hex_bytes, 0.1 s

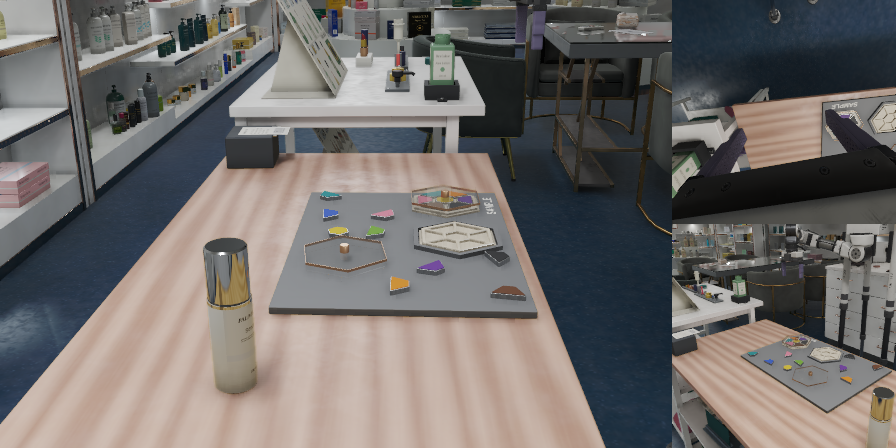R 385 188 1559, 0 100 0, 4 0 -100, 110. Base. Camera 479, -1 35 94, 100 2 0

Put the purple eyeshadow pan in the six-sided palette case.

80080080080080080000096582A898
